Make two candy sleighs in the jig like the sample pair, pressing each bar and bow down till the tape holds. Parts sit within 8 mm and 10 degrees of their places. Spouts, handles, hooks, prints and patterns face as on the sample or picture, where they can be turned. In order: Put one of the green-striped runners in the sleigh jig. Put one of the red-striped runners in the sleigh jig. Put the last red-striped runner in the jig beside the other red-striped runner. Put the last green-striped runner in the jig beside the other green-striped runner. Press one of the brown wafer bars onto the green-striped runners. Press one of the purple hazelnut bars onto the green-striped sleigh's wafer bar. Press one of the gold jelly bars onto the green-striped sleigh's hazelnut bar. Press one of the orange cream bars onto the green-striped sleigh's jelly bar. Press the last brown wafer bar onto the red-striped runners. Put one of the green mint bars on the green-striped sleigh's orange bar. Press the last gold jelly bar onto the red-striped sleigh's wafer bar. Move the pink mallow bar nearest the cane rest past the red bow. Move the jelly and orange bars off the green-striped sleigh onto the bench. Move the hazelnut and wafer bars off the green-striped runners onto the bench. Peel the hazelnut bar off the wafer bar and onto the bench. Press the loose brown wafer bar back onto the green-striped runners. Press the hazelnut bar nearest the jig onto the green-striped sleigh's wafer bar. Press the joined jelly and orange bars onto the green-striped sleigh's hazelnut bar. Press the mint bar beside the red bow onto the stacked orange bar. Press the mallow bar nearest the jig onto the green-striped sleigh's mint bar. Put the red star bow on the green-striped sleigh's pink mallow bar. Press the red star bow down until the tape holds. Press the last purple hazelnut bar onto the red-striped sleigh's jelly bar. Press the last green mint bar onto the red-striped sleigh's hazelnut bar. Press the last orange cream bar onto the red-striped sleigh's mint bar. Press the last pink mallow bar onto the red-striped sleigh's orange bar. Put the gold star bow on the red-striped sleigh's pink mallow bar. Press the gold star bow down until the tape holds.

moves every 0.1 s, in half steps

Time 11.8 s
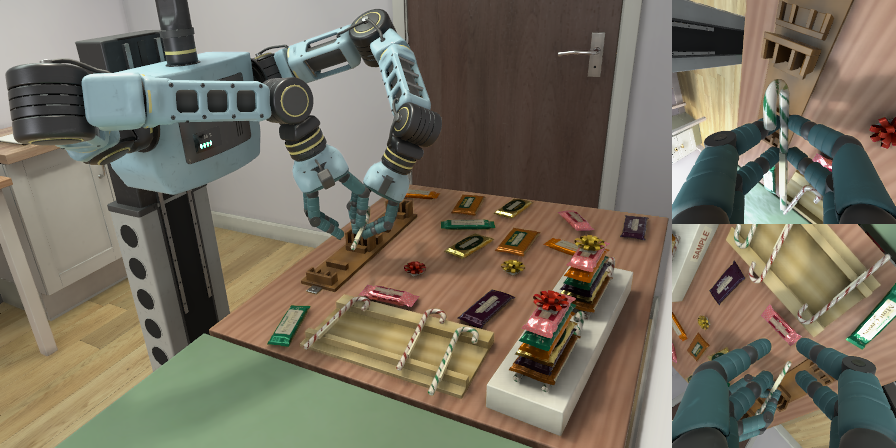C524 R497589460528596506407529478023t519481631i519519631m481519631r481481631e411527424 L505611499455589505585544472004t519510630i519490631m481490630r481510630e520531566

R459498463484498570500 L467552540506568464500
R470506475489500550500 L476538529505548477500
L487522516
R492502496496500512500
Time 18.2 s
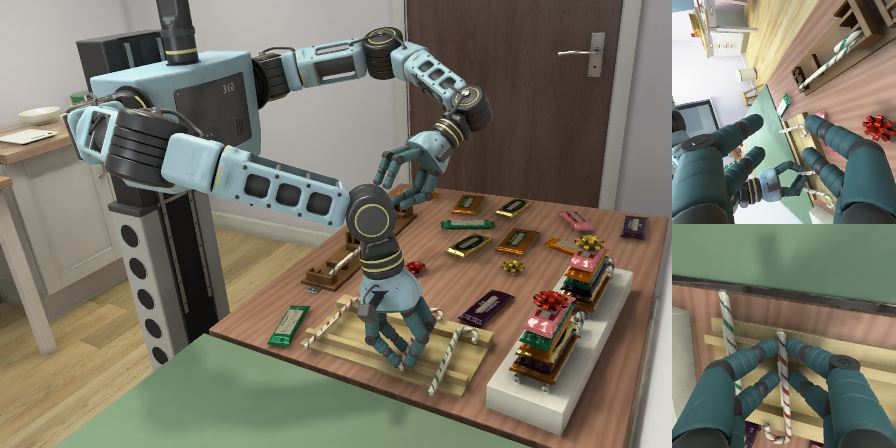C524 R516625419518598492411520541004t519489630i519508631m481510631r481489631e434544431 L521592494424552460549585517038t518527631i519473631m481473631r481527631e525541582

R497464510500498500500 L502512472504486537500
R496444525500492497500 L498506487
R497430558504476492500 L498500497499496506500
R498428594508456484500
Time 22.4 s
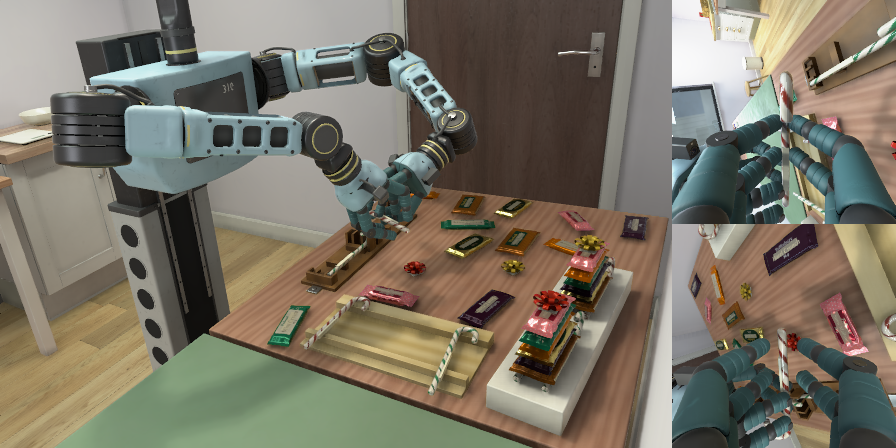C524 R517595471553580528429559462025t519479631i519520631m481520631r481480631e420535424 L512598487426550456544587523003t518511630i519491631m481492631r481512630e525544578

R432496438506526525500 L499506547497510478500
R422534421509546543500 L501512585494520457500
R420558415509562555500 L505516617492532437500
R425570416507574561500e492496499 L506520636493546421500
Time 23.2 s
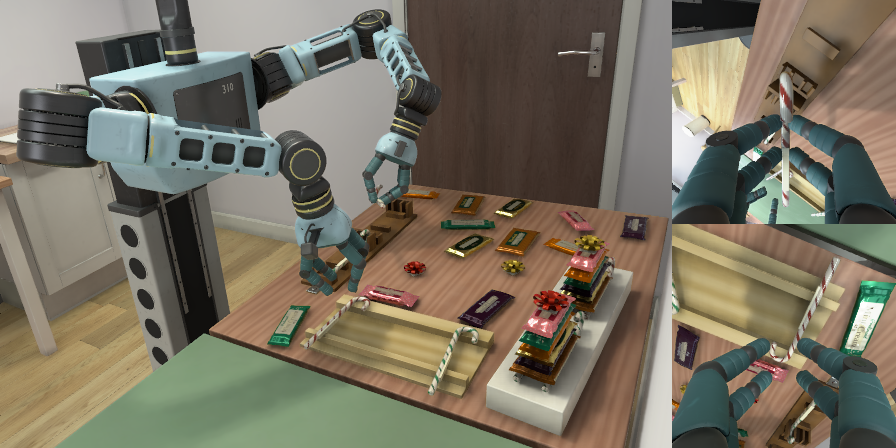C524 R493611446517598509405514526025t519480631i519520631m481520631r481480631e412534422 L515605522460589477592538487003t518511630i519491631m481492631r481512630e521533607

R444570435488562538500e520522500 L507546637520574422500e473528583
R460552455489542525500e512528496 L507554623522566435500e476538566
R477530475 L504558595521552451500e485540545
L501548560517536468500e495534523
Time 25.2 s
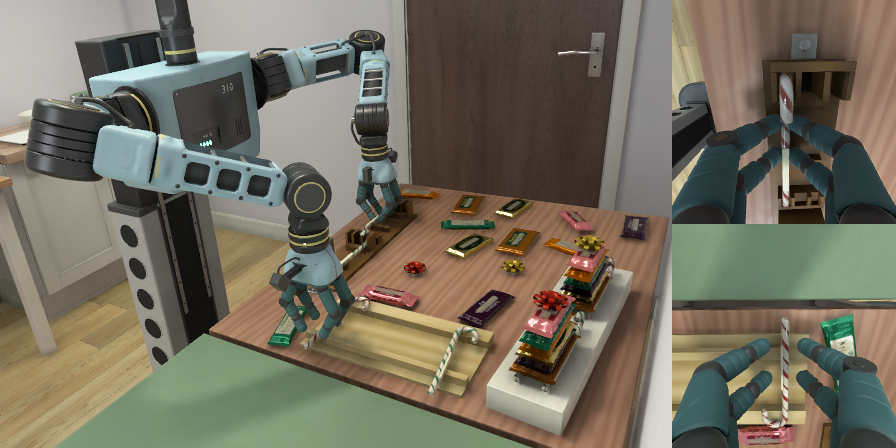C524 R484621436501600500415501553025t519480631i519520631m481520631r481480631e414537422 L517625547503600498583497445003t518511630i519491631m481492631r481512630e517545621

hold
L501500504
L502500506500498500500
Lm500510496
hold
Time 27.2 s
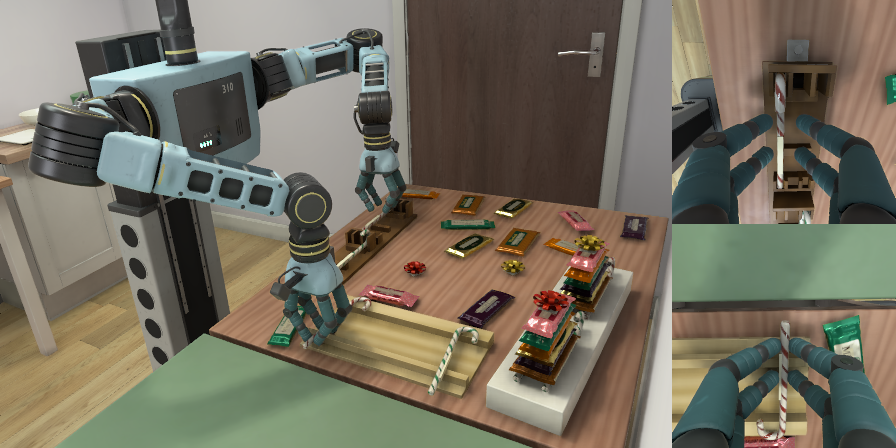C524 R484625437500600500416500554005t519490632i519511632m481511632r481488632e415539422 L518617546500600497586498449021t519519631i519482631m481481631r481519631e516543622

R500496500t500509496i500485493m500486494r500514494 L483428411478446562500
R498486501t500509496m500487494r500513494 L485436403479438574500
R503464508502498499500 L488444403483436583500
R508444521504492495500 L489448405488438587500
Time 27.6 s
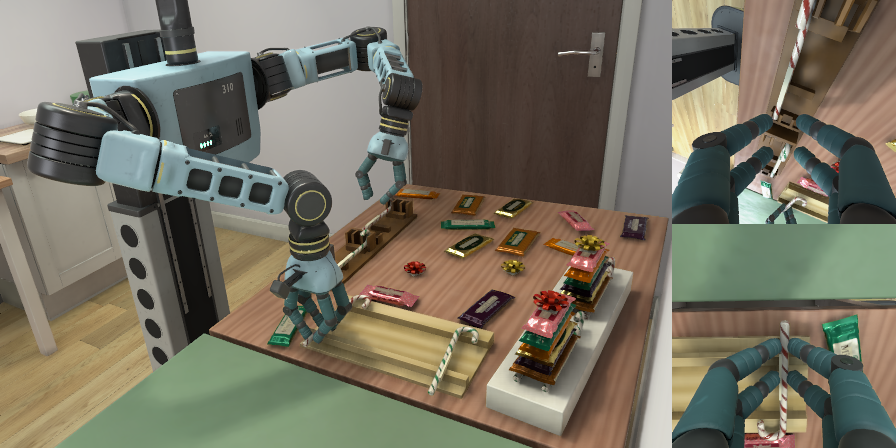C524 R484623437501600500416500554003t519491631i519510631m481510631r481489631e415538422 L515606531466592481593530477021t519519631i519481631m481481631r481518631e519542616

R522430551507470483500 L490452407493440591500
R535426580511450467500 L490454404500446593500
R542430597514432454500 L490456399507452596500e525532418
R546436602512424447500 L489460395510460593500
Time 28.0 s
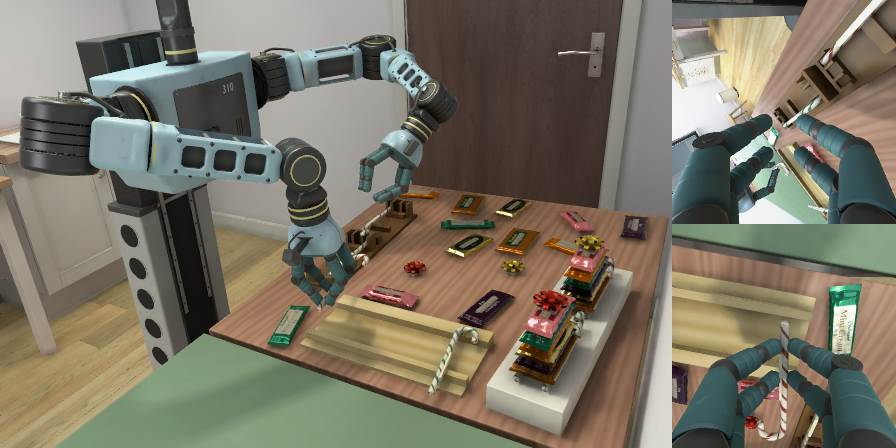C524 R490611448515599506406512533003t519491631i519510631m481510631r481489631e412536422 L512598514432565465568573504021t519519631i519481631m481481631r481518631e524547605

R545440601507420441500e478504493 L488472403510468579500
R546444602502420437500e484506494 L489486419509478560500
R547444607497424434500e493504497 L491496450504488537500
R549448610494430433500 L494500477503494518500
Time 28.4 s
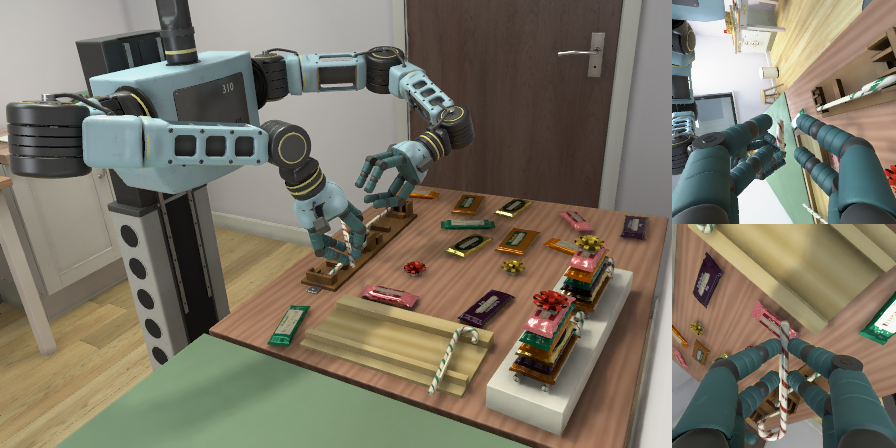C524 R499602465541589520410543490003t519491631i519510631m481510631r481489631e409536421 L510594500418538457534592516021t519519631i519481631m481481631r481518631e526553592

R544462599492444444500
R536480582493458456500 L497500500
R523492553496476473500
R510498527500488486500
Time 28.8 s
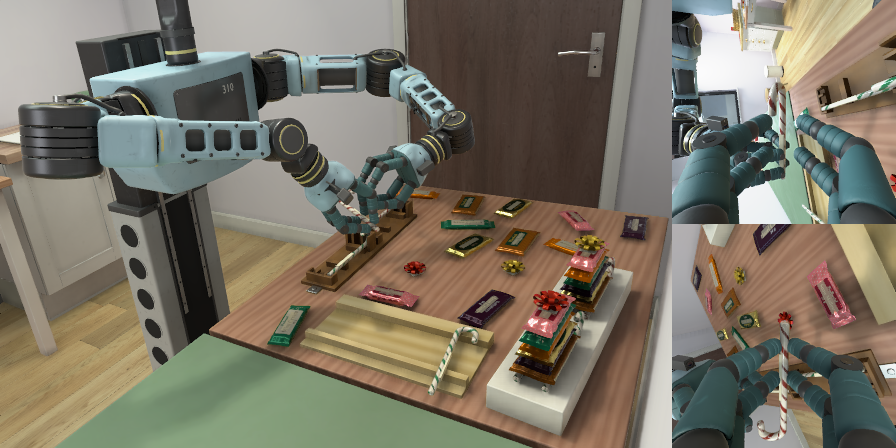C524 R506597479557577530431564466003t519491631i519510631m481510631r481489631e412537422 L510594499418536456532593517021t519519631i519481631m481481631r481518631e526553591

hold
hold
hold
hold
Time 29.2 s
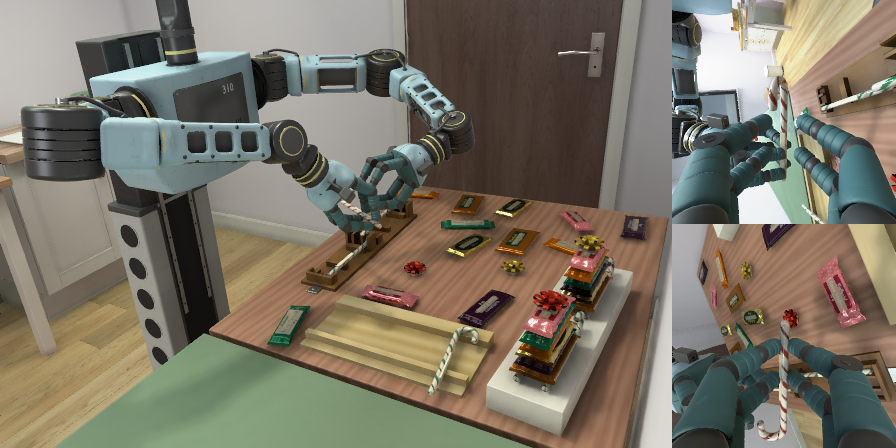C524 R506597480558575531433566465003t519491631i519510631m481510631r481489631e413538421 L510594499418536456532593517021t519519631i519481631m481481631r481518631e526553591

L481506494502502496500
L464512484505504494500
L455516478
L458516479
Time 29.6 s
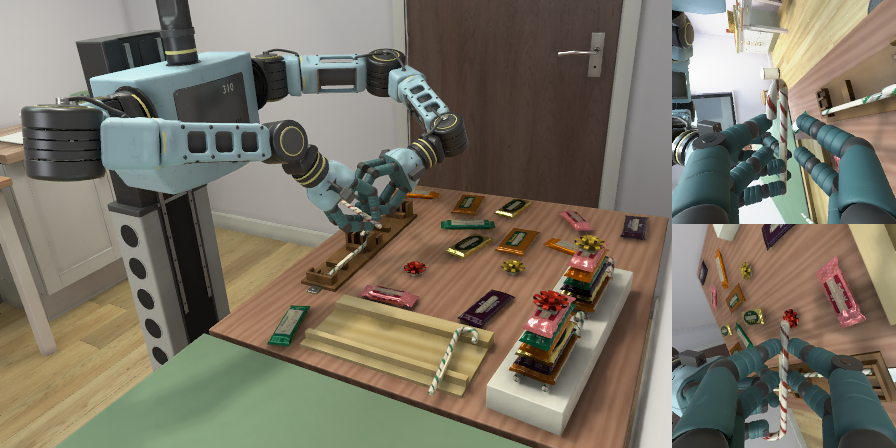C524 R507597480558575531433566465003t519491631i519510631m481510631r481489631e413538421 L505596497418539459534592519021t519519631i519481631m481481631r481518631e526553589

L471510486
hold
hold
hold
hold
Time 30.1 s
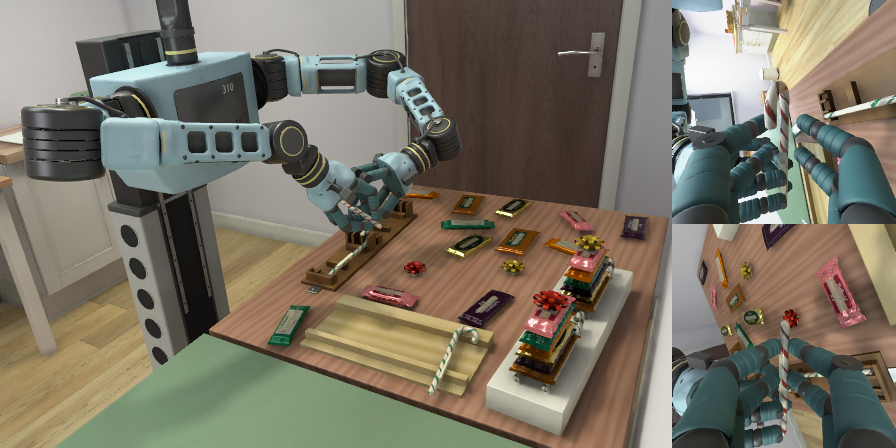C524 R507597480558575531433566465003t519491631i519510631m481510631r481489631e413538421 L502597495418539459535592519021t519519631i519481631m481481631r481518631e526553588

L497500500t500496500i500505500m500505500r500495500
L494500499
Lt500496500m500505500r500495500
Lt500496500i500505500m500505500r500494500
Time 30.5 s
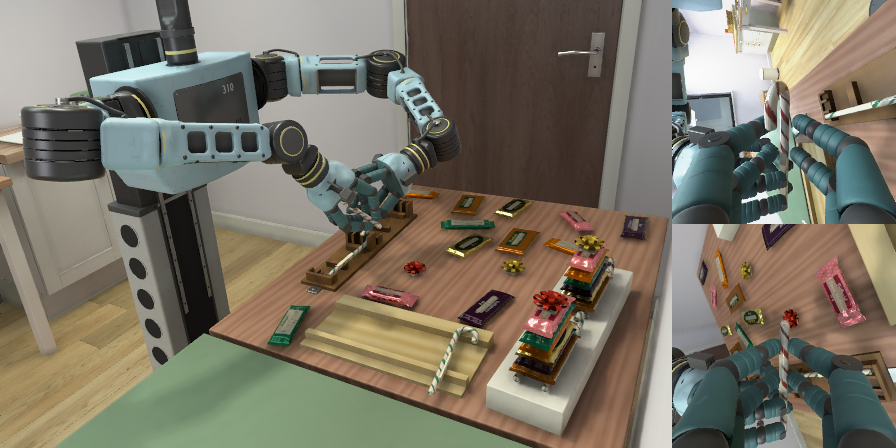C524 R507597480558575531433566465003t519491631i519510631m481510631r481489631e413538421 L502597495418539459535592519013t519515631i519486631m481486631r481514631e526554588

L498500501t500496500i500505500m500505500r500495500
Lt500496500m500505500r500494500
Lt500496500i500505500m500505499r500500499
Lt500496500i500499500m500501499r500500499
Rt500504498i500493497m500494497r500506497 Lt500499500i500503499m500504499r500494498
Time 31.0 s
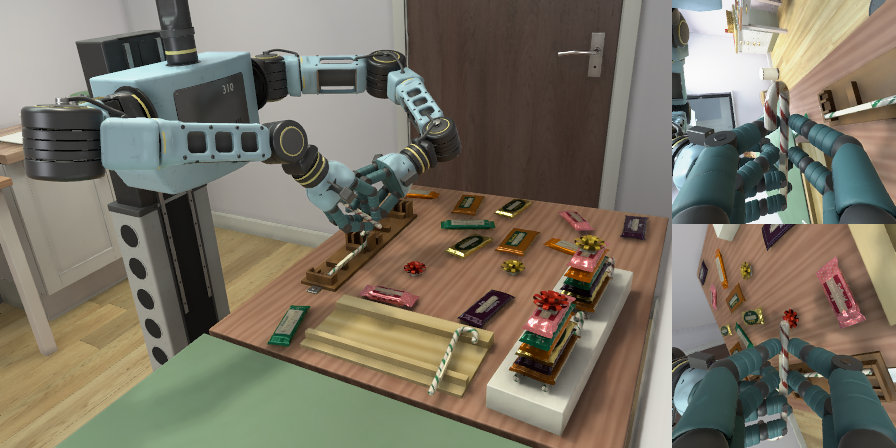C524 R507597480558575531433566465003t519491631i519510631m481510631r481489631e413538421 L502597495418539459535592519006t519511631i519489632m481489632r481512632e526554588

Rt500501500i500501500m500499500r500499500 Lt500496498i500508496m500509496r500488496
Rt500498500i500502500m500502500r500498500 Lt500494497i500514494m500515494r500484494
Rt500496500i500504500m500504500r500496500 Lt500493496i500514493m500515493
Rt500489500i500509500m500510500r500490500 Li500513494
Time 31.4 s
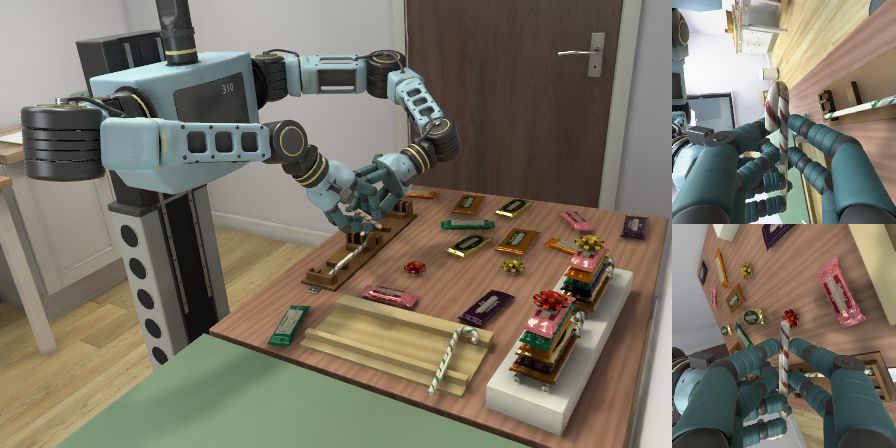C524 R507597480558575531433566465007t519489631i519512632m481511632r481487631e412538421 L502597495418539459535592519004t519510631i519490631m481490631r481510631e526554588

Rt500489500m500510500
Rt500493500m500507500r500495500 Li500512495
hold
hold
Ri500500499
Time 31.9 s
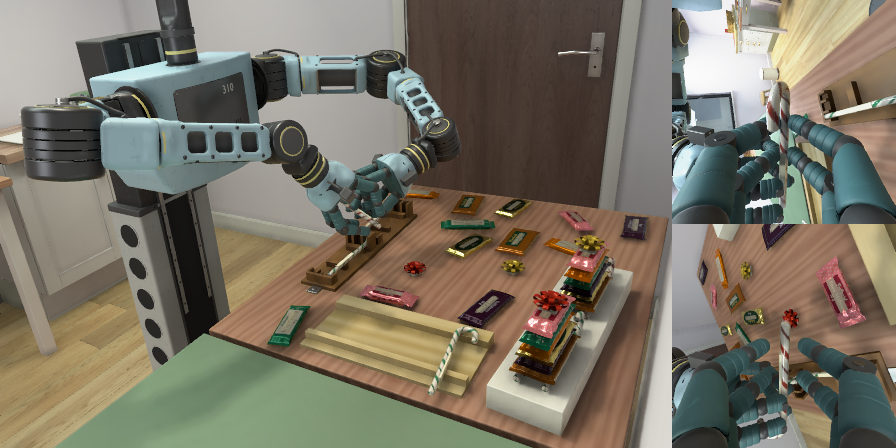C524 R507597480558575531433566465025t519479631i519521632m481521631r481479631e413538421 L502597495418539459535592519004t519510630i519491630m481490631r481510631e526554588

R489488495
R475468486
R478468459500506503500 L505502514500504493500
R503492424501518512500 L515506538498510480500
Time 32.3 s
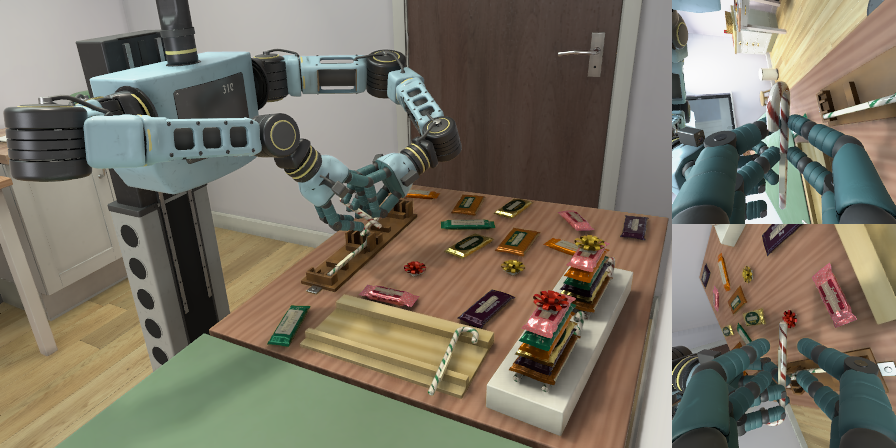C524 R504593476558576530432565466025t519479631i519520631m481521631r481479631e408537421 L502597496418541459536591518004t519510630i519491630m481490631r481510631e526553589

R532524396500532520500e508500501 L532514568496522463500
R552548384500546527500e539498509 L544520594494538447500
R562558384499556530500e560500516 L553524609495550437500
R565562385498562528500e572500522 L555524615496560432500
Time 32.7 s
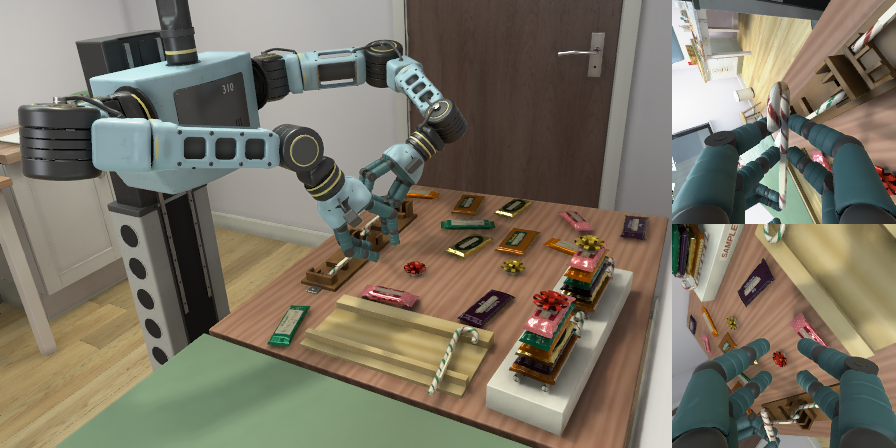C524 R512601457552584517417554486025t519479631i519520631m481521631r481479631e412537421 L510601511426562473564577505004t519510630i519491630m481490631r481510631e526549595

R565562385497566527500 L552526615498568432500
R565562385495568523500 L551528613502572434500
R567564384493568522500 L550536612508576438500
R568566385491566519500 L550548612511576443500
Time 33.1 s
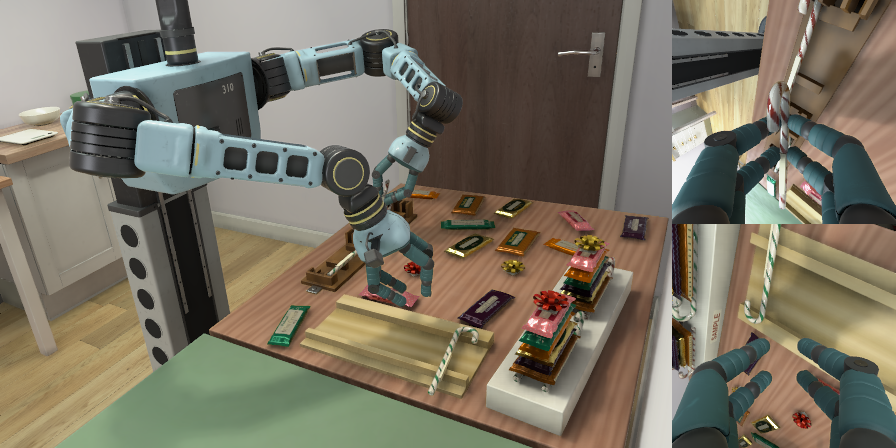C524 R523611437541591498411541518025t519479631i519520631m481521631r481479631e425539426 L520607530449586499583549474004t519510630i519491630m481490631r481510631e524543601

R560564398490558514500 L545556598512570452500
R547556418491544509500 L535558576512556465500e497494510
R531540444492530503500 L520548549510538476500
R515522470 L509528526
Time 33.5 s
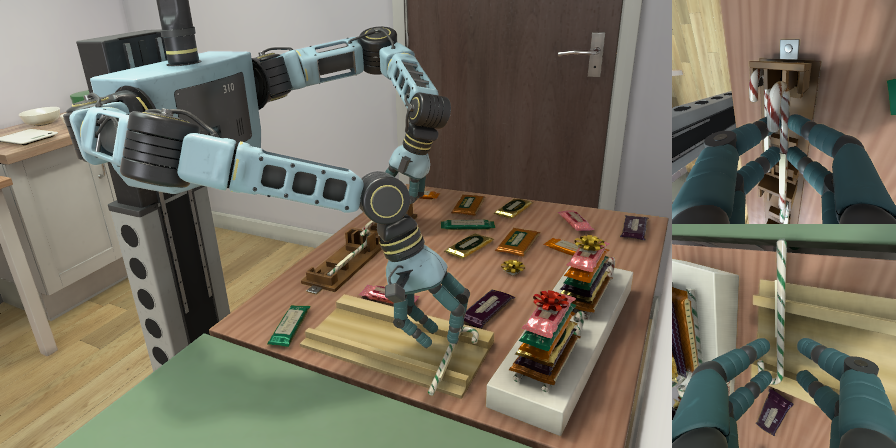C524 R530620423534593486415537538025t519479631i519520631m481521631r481479631e437546433 L526617543469594516580535452004t519510630i519491630m481490631r481510631e523542604

hold
hold
hold
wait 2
L497500500
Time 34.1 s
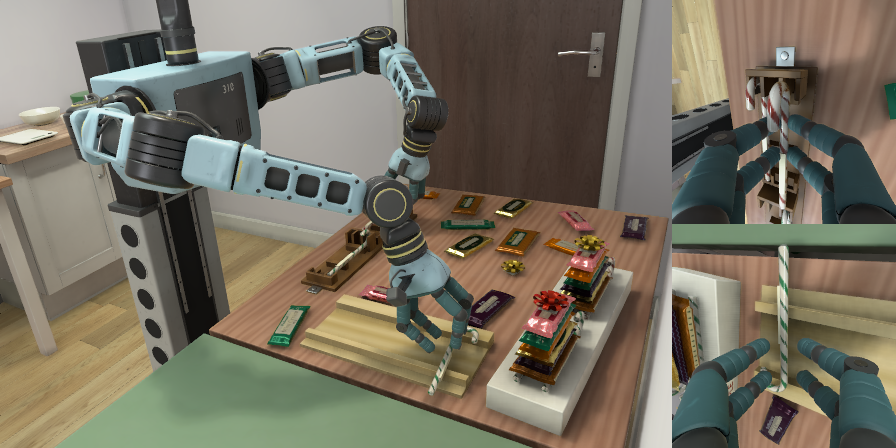C524 R531621422534593484416538539025t519479631i519520631m481521631r481479631e439546434 L526618543471594518580534450004t519510630i519491630m481490631r481510631e523542604

hold
L499500498
hold
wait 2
L496510501498500497500
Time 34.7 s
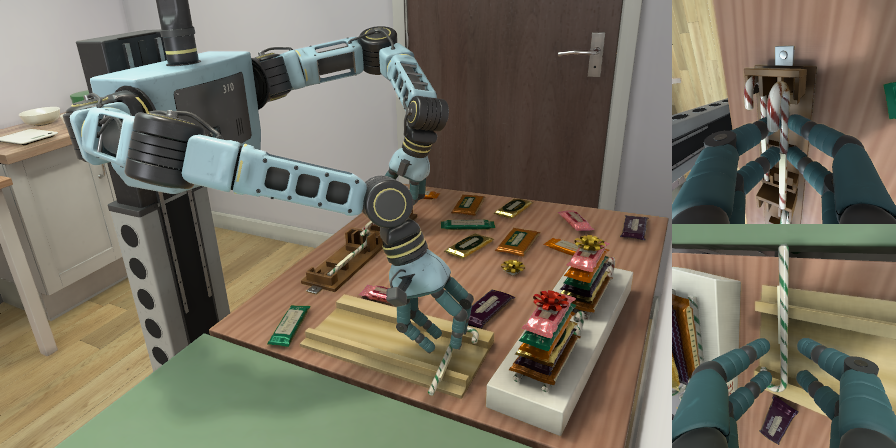C524 R531621422534593484416538539025t519479631i519520631m481521631r481479631e439546434 L527618543471594518580534450004t519510630i519491630m481490631r481510631e524542604

L495522503495498493500
L495532503
L498532504
L500526503
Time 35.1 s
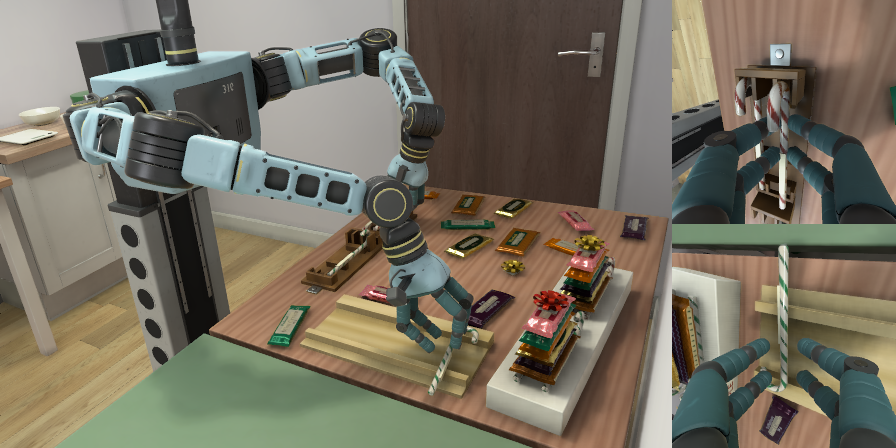C524 R531621422534593484416538539025t519479631i519520631m481521631r481479631e439546434 L526622543473595516581531451004t519510630i519491630m481490631r481510631e523543605

L500518503
L498510501
hold
hold
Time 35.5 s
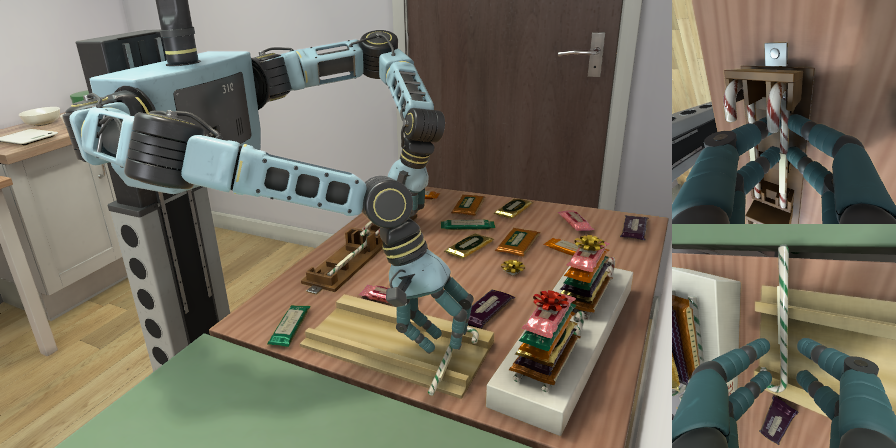C524 R531621422534593484416538539025t519479631i519520631m481521631r481479631e439546434 L526625543473595516581531451004t519510630i519491630m481490631r481510631e524544604

hold
R502514496t500506500i500496500m500494500r500505500 L498498501t500495498i500508496m500511495r500489495
R507526493500502500500 Lt500498500i500503499m500504499r500496499
R507526493i500496500m500494500r500505500 Lt500501500i500499500m500499500r500501500
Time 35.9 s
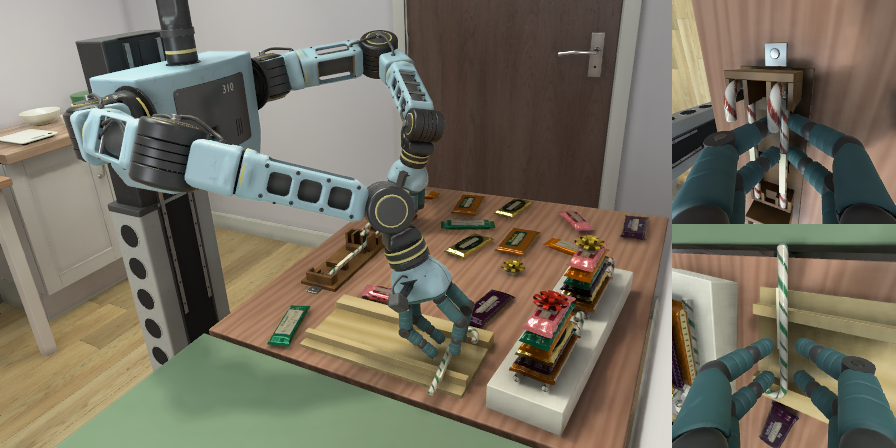C524 R531623421534593484416538540019t519483631i519518631m481517631r481482631e440548435 L526625543473595516581531451004t519511630i519490630m481490631r481510632e524544604

R505514497t500506500i500496500m500494500r500505500 Lt500503500i500497500m500497500r500503500
Rt500506500i500496500m500494500r500505500 L498496501t500505500i500495500m500495500r500505500
R498500501t500506500i500496500m500494500r500505500 L500490500t500508500i500492500m500492499r500509499
Rt500506499i500496500m500494499r500505500 L506466491498500501500t500505500i500494500r500507499
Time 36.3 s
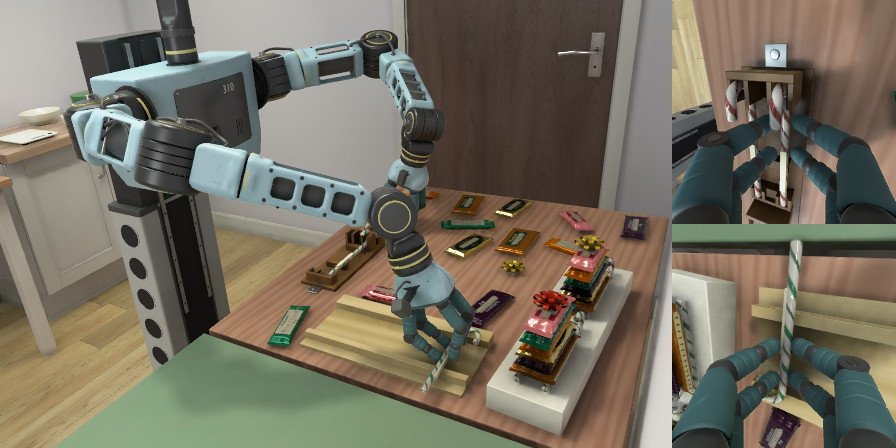C524 R532625421534593484416538540009t519489631i519514631m481511632r481488631e441549435 L526624544473595516581531451014t519516630i519486631m481485631r481515632e524544604

Rt500501499i500501500m500494499r500505500 L509442474495504503500t500503500m500496499r500504499
Rt500503499i500497499m500495498r500503499 L504430436479522512500t500500501m500499500r500501500
Rt500506498i500491497m500491496r500508497 L493432397459542522500
R497494500t500509496i500486494m500486493r500512493 L484444374442560529500
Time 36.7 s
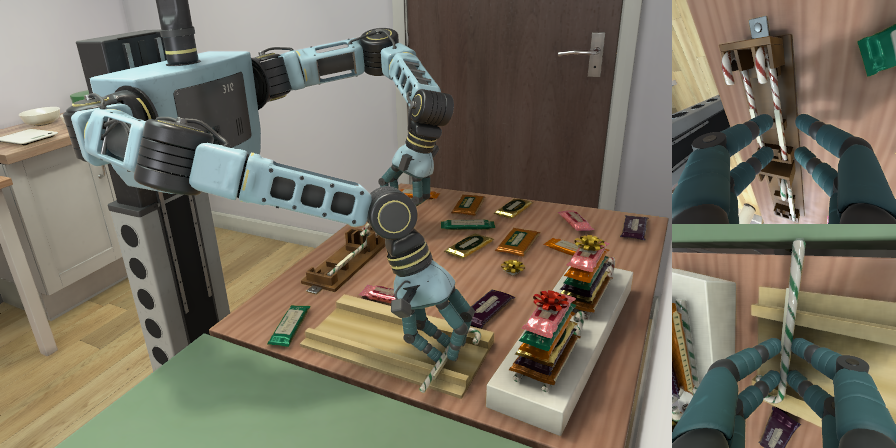C524 R532625421534593484416538540006t519491631i519514631m481510631r481489631e441550436 L527613532467594507570530435020t519518631i519482631m481482631r481519631e524542601

R496486501r500513493 L479452367430568530500
R490464507502496499500r500512494 L477458371421570527500
R478442521502488499500 L475460375415570521500e507538451
R451428545506466498500i500488495 L476462380408566516500e504540458
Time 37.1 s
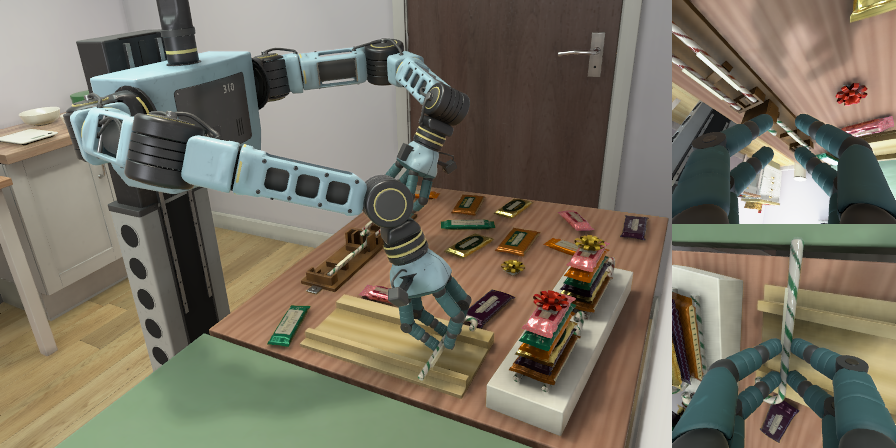C524 R531619423535592485415538537005t519492631i519513630m481509631r481490630e439547434 L523606510451586484534503406020t519518631i519482631m481482631r481519631e526547592

R425426568511442495500 L477462381404564510500
R407430583512420489500 L479464380400560505500
R401434588513408484500 L477464379398554499500
R400438591511402475500 L476466377397548493500
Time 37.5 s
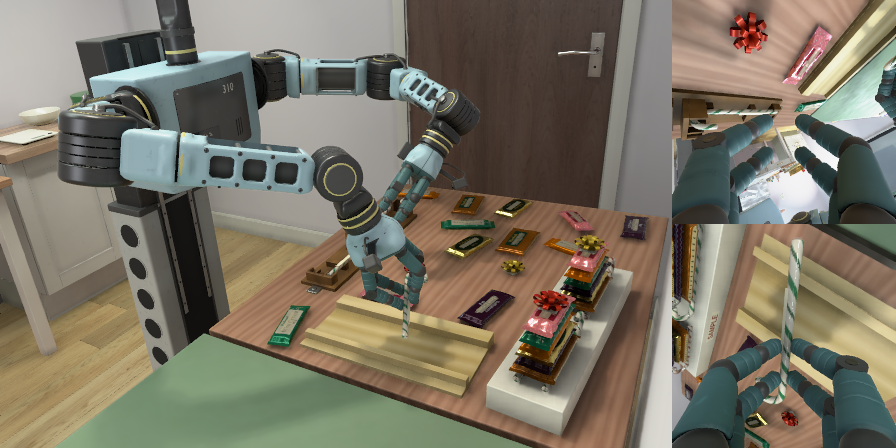C524 R517608436543590508410543500005t519492631i519513630m481509631r481490630e421541424 L519599489438568461502451413020t519518631i519482631m481482631r481519631e526555584

R400440591511402470500 L477468374396542488500
R400444594509406464500e387522472 L476470370397536483500
R400448594508412463500e394520482 L474474367400530480500
R410464584507428465500 L477486381416520482500
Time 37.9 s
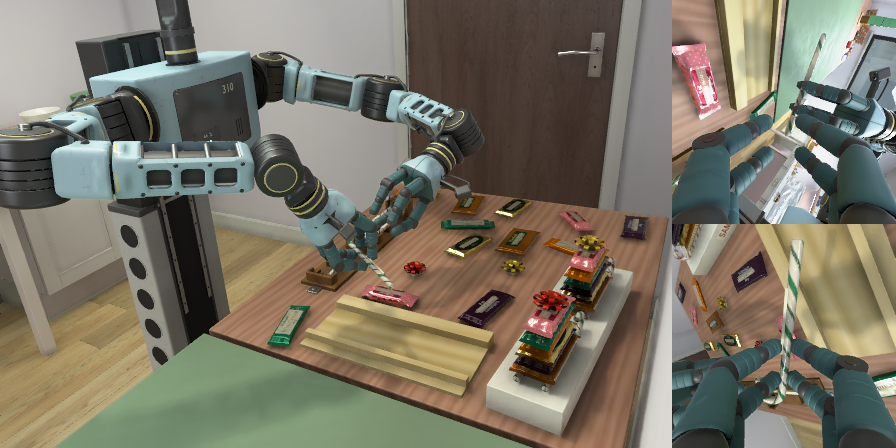C524 R501598452549580535431560459005t519492631i519513630m481509631r481490630e401544419 L515594467431544442481413455020t519518631i519482631m481482631r481519631e523565572

R427480569505448472500 L480498403435512485500
R455492544504470482500 L487504440461504491500
hold
R493498510
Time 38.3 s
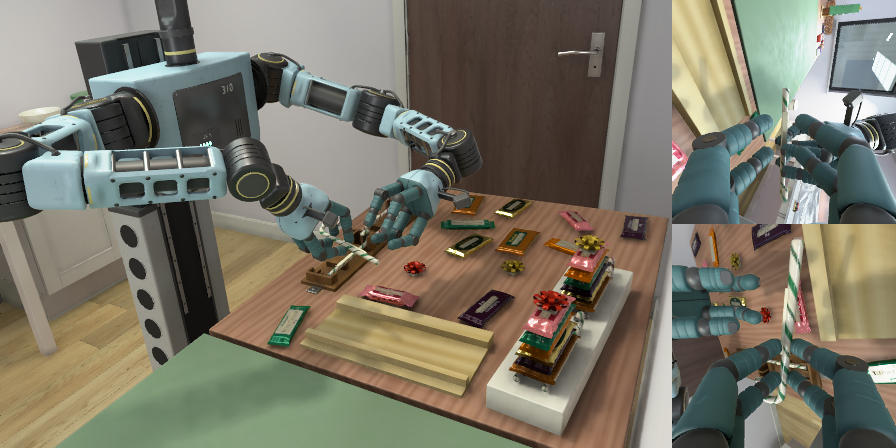C524 R494597459549574545445567450005t519492630i519513630m481509631r481490630e392547418 L513594457431534436475406476020t519518631i519482631m481482631r481519631e518570562

hold
R498498504501498502500
hold
hold
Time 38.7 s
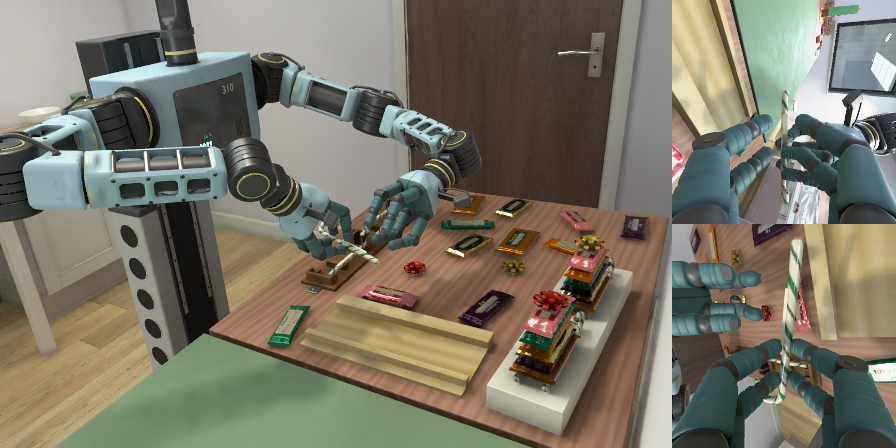C524 R493597460549574546446567450005t519492630i519513630m481509631r481490630e392547418 L513594457431534436475406476020t519518631i519482631m481482631r481519631e518571562

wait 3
L501498504
hold
hold
L498498504
L498498504
